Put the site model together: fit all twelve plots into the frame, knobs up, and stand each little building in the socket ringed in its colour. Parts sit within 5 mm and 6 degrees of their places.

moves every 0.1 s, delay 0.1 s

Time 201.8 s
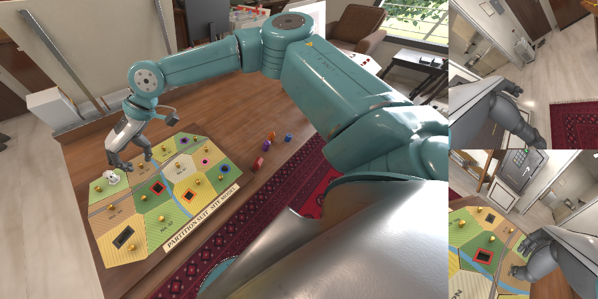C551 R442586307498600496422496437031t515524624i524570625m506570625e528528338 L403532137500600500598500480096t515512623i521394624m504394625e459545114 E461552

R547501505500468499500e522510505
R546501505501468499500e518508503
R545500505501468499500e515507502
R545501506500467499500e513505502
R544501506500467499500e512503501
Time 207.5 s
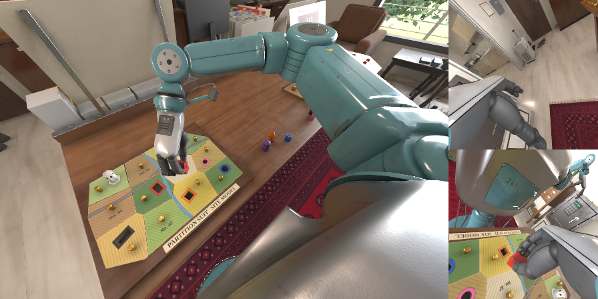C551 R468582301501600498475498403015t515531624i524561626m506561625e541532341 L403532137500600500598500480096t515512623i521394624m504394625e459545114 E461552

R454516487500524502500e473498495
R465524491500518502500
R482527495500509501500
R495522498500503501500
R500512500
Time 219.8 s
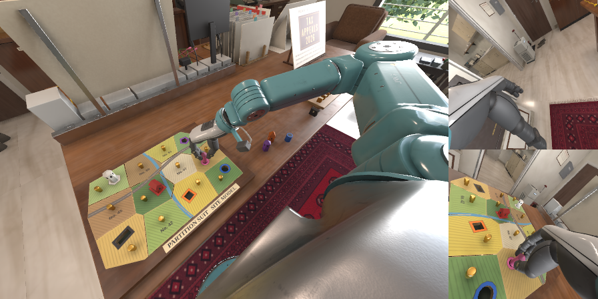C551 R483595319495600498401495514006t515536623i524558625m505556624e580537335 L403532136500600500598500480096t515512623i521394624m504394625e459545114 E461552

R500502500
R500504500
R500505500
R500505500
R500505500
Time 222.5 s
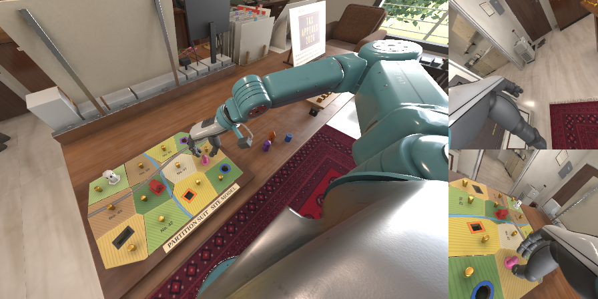C551 R484591321495600499402495517025t515527624i524567626m507567626e582536334 L403532136500600500598500480096t515512623i521394624m504394625e459545114 E461552

R533493541500517499500
R537499543500520499500
R537500541500522499500
R537500538500524499500
R537500536500525499500
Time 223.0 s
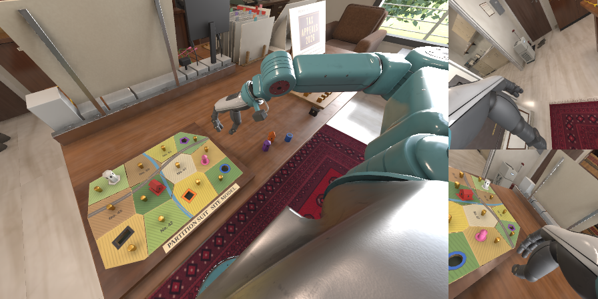C551 R501586342495600500412496548025t515527624i524567626m507567626e598537324 L403532136500600500598500480096t515512623i521394624m504394625e458545114 E461552

R537500534500525499500
R537500532500526499500
R538501530500527499500
R539500528501527499500
R539500526500527499500e508504490 Le500499500
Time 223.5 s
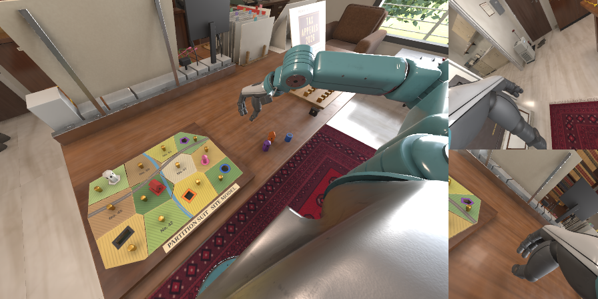C551 R521586360496600501444497583025t515527624i524567626m507567626e606538316 L403532136500600500598500480096t515512623i521394624m504394625e459545114 E461552

R539500525500528499500e506504492
R540500524500528499500e504503494
R541501522500528499500
R542500521500527499500
R543500519499527499500
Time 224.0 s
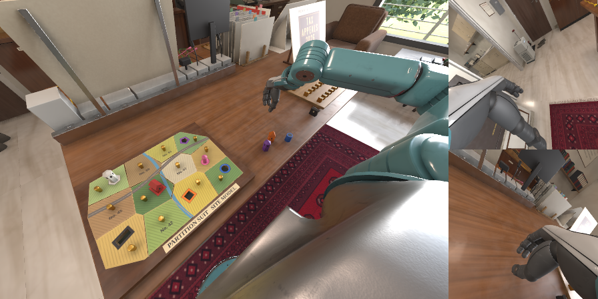C551 R543586373498600502493498600025t515527624i524567626m507567626e610539311 L403532136500600500598500480096t515512623i521394624m504394625e459545114 E461552

R544500517499527499500
R545500516500527499500
R547500515500526499500
R549500514500525499500
R551500512499524500500e503503497
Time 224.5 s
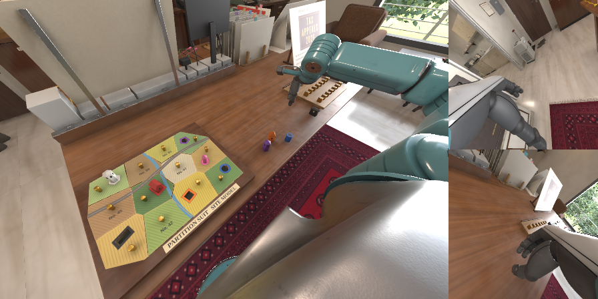C551 R567586383500600501541499591025t515527624i524567626m507567626e611539309 L403532136500600500598500480096t515512623i521394624m504394625e459545114 E461552

R552501510499523500500e503505497
R550507508500520499500
R547513506500517499500
R533517503500513500500
R516518501500508500500
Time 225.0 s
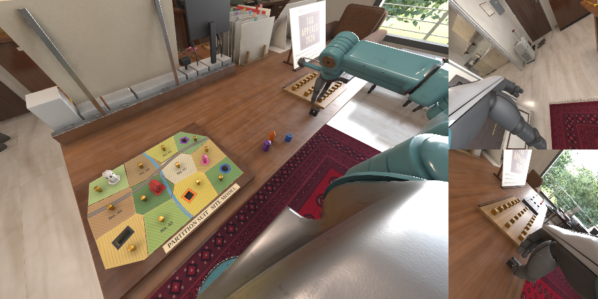C551 R594588388500600500573500568025t515527624i524567626m507567626e612540307 L403532136500600500598500480096t515512623i521394624m504394625e459545114 E461552

R505512500
hold
R500500500
hold
R500501500
R500507500
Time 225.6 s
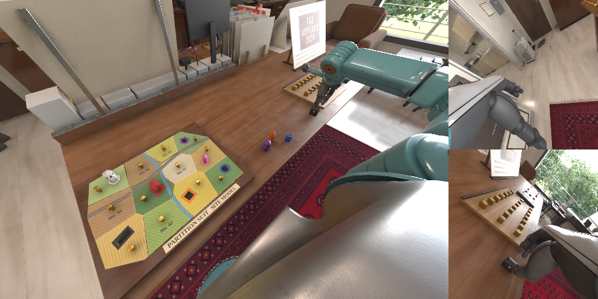C551 R598593389500600500578500563025t515527624i524567626m507567626e612540307 L403532136500600500598500480096t515512623i521394624m504394625e459545114 E461552

R500515500500501499500
R500519500
R500519499
R501512499
hold
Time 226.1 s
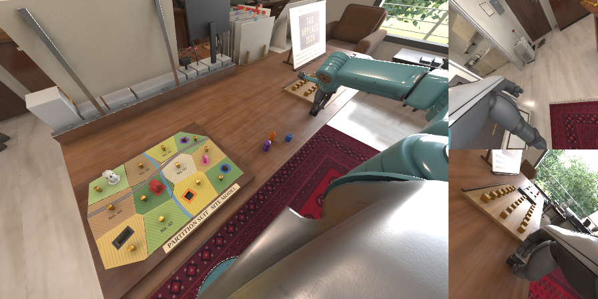C551 R598601388501600500579500562025t515527624i524567626m507567626e612540308 L403532136500600500598500480096t515512623i521394624m504394625e459545114 E461552

hold
Rt500501501i500497500m500497500
Rt500504501i500494500m500494500
Rm500494500
Rt500506500i500494500m500494500
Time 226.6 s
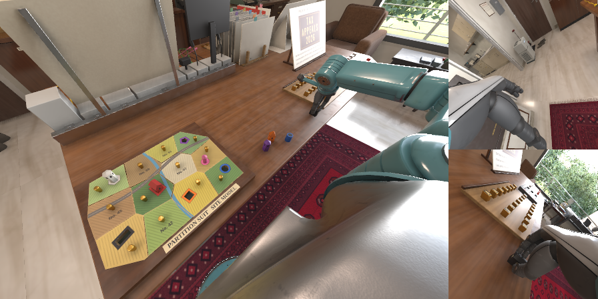C551 R598602388501600500578500562019t515529625i524563626m507563626e612540308 L403532136500600500598500480096t515512623i521394624m504394625e459545114 E461552

Rt500506500i500494500m500494500
Rt500506500i500494500m500494500
Rt501504499i500498499m500498499
Rt501511496i499496498m499496497
Rt502517494i498494497m499494496
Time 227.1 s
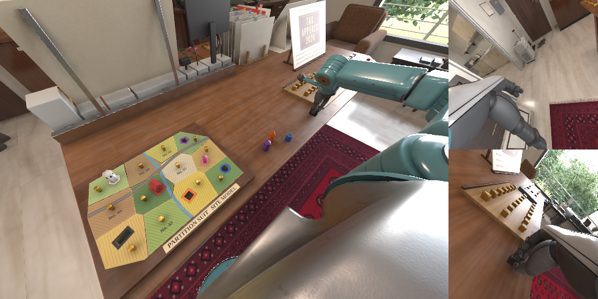C551 R598602388500600500578500562011t515533625i524558626m507558626e612540308 L403532136500600500598500480096t515512623i521394624m504394625e459545114 E461552

Rt502517494i498492497m499492496
R500499500
R500491500
R498479500
R489466498501497500500
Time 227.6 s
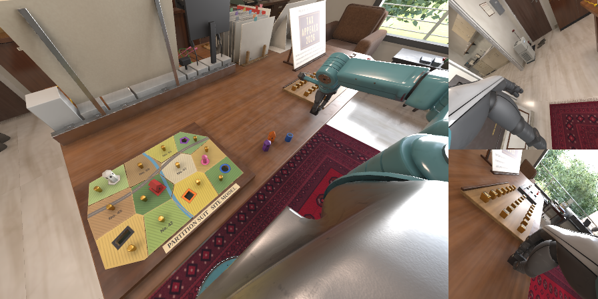C551 R598599388501600500579500562009t515534624i524558626m506558625e612540308 L403532136500600500598500480096t515512623i521394624m504394625e459545114 E461552

R476457494501494500500
R459464490500491500500
R444478486499489500500
R436490483499488500500
R435496481500487500500
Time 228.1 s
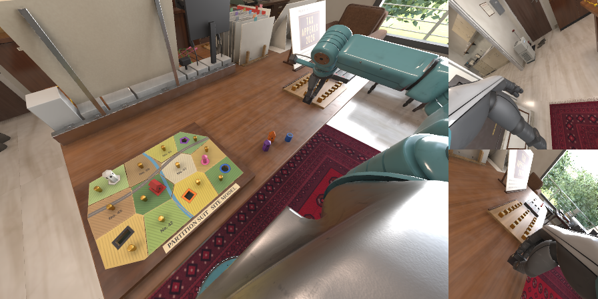C551 R578583383500600501569499573009t515534624i524558626m506558625e611539309 L403532136500600500598500480096t515512623i521394624m504394625e459545114 E461552

R436499479500486500500
R437500478499485500500
R439501476499485500500
R440501475499484500500e478496523
R441500473500483501500e475493523
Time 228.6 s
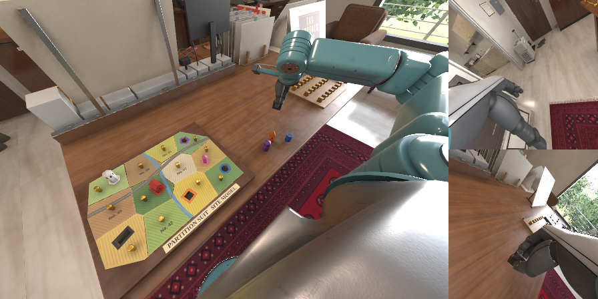C551 R545582371501600501547498588009t515535624i524558626m506558625e602537320 L403532136500600500598500480096t515512623i521394624m504394625e459545114 E461552

R443500472500482501500e474492522
R445500471500481500500e470492522
R445500470499481500500
R446500467499481500500
R448500466500480500500t501515495
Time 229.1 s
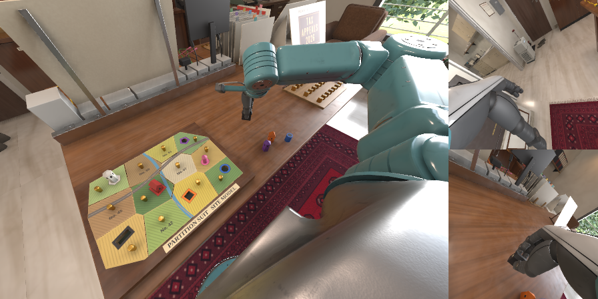C551 R515582355501600501515498599009t515535624i524558626m506558625e586534332 L403532137500600500598500480096t515512623i521394624m504394625e459545114 E461552

R450500465500480501500e460493516
R451500463500480501500e457492514
R452500461500480500500e454493512
R453500460499480500500e453495509
R455500458499480501500e452497505
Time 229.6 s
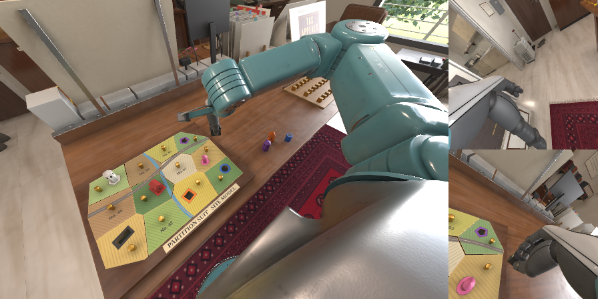C551 R488583335500600503478498597009t515534624i524558626m506558625e563530340 L403532137500600500598500480096t515512623i521394624m504394625e459545114 E461552

R456500456500480501500e450497502
R457500455500481500500e447497498
R458500453500481500500e447497494
R460500451500482501500e448497490
R462500450500482501500e449498486
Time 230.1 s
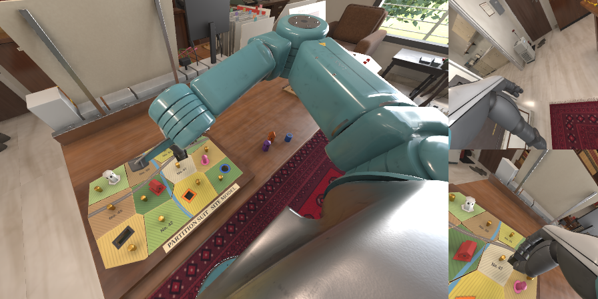C551 R466583310500600503445498583009t515534624i524558626m506558625e535528340 L403532137500600500598500480096t515512623i521394624m504394625e459545114 E461552

R463499448500483500500e449500482
R464499446499484500500e450499477
R466500444499486501500e451499472
R468502443500487501500e453501469
R472510446500488501500e458506468
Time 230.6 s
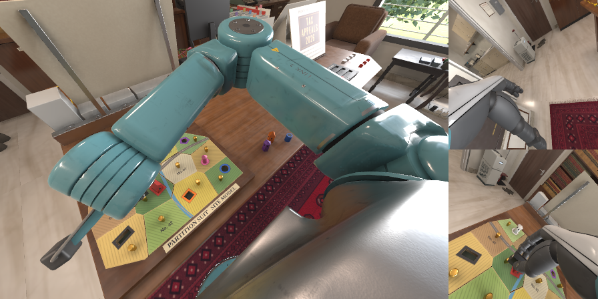C551 R447583281499600502423498564009t515534624i524558626m506558625e507527328 L403532137500600500598500480096t515512623i521394624m504394625e459545114 E461552

R477519453500490501500e465518470
R486525471500494501500e480530483
R495525490499497500500e494533495
R500517500e501522502
R501507501
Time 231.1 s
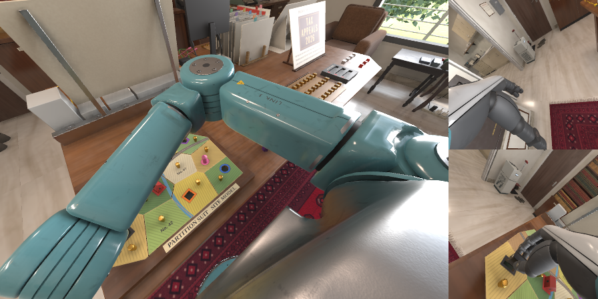C551 R439593264499600502416498554009t515534624i524558626m506558625e492538316 L403532137500600500598500480096t515512623i521394624m504394625e459545114 E461552

R500501500500500501500
hold
hold
hold
R501502500500500501500
R501504499500501502500e501511500
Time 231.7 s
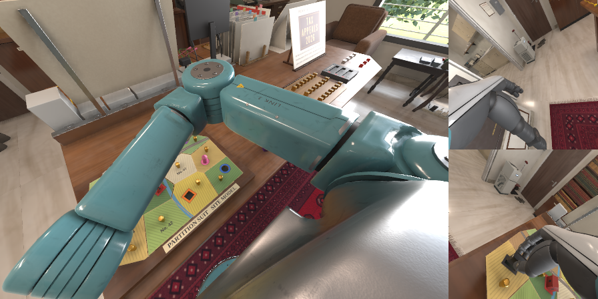C551 R439594264498600502416497554009t515534624i524558626m506558625e492540316 L403532136500600500598500480096t515512623i521394624m504394625e459545114 E461552

R501504499e501515500
R500503499e501512500
R500502500e501507500
R500502500
R500502500
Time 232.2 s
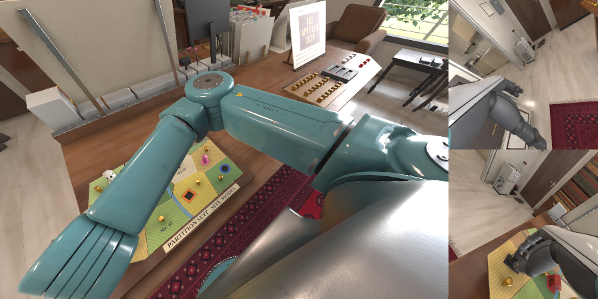C551 R439595264496600502416496554009t515534624i524558626m506558625e493545316 L403532137500600500598500480096t515512623i521394624m504394625e459545114 E461552

R500503500
R500504500
R500505500e501510500
R500505500e502514500
R500505500e502513499
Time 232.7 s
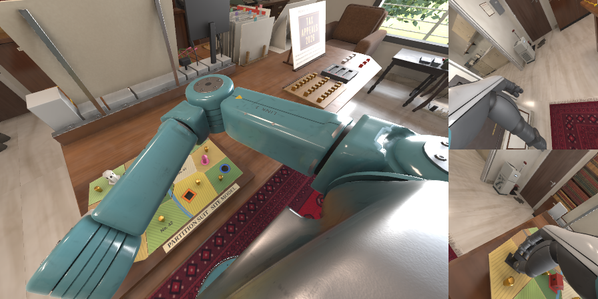C551 R439597264496600502416496554009t515534624i524558626m506558625e493547316 L403532137500600500598500480096t515512623i521394624m504394625e459545114 E461552

R500503500
hold
hold
Rt500515495i498491497
hold
hold
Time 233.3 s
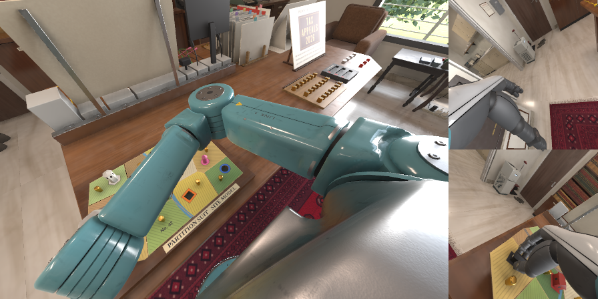C551 R439599264496600502416496554009t514534624i524558626m506558625e493551316 L403532137500600500598500480096t515512623i521394624m504394625e459545114 E461552

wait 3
Rt500508497i499495498m500496498
R500499499t500501500i500499500m500499500
Rt500499500i500501500m500501500
Rt500499500i500502500m500502500
Rt500499500i500502500m500502500
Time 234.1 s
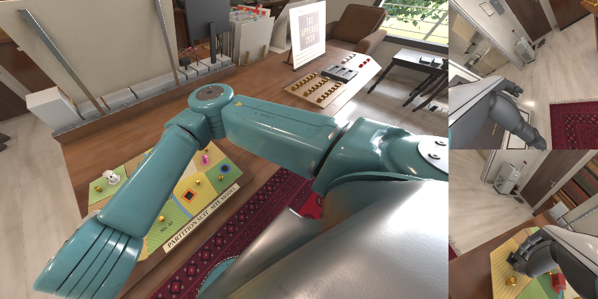C551 R439598264496600502416496554012t514533625i523559626m506559626e493551316 L403532137500600500598500480096t515512623i521394624m504394625e459545114 E461552

Rt500498500i500503500m500503500
Rt501493500i500507500m500507500
Ri500507500m500507500
hold
hold
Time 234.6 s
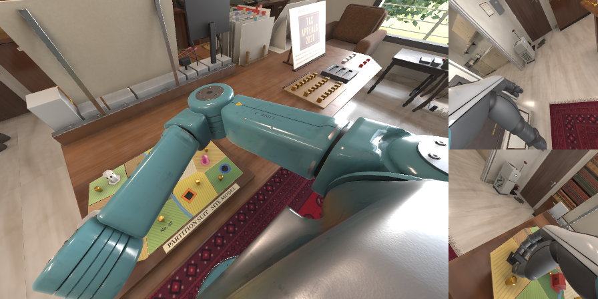C551 R439598264496600502416496554025t515527625i523566626m506567626e493551316 L403532137500600500598500480096t515512623i521394624m504394625e459545114 E461552

hold
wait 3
R500496500
R500487500
R503478508
R508472523500499500500
